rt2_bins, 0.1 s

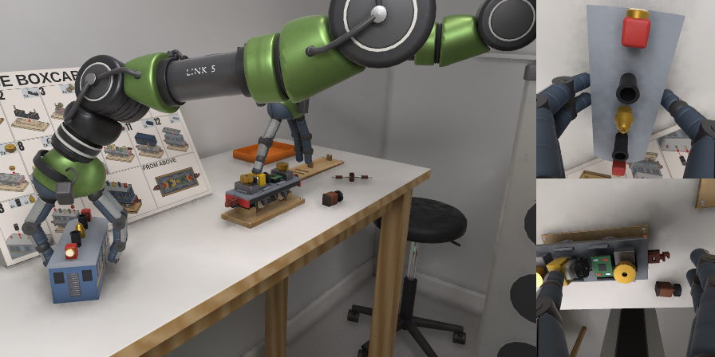R 370 -35 88, 1 7 -100, -2 -100 -7, 126, tips 0 -77 145, 12 74 147, -12 74 147. L 413 380 37, -2 -2 -100, 64 76 -3, 70, tips 0 44 145, 12 -43 147, -12 -43 147. Base. Camera -165 697 351, 58 -75 -31, -79 -62 2

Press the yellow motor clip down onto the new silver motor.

0 128 130 134 128 128 128 17 128 129 128 128 128 128 128 128 128 128 128 128 128 128 128 114 128 128 128 128 128 128 128 128 128 128 128 128
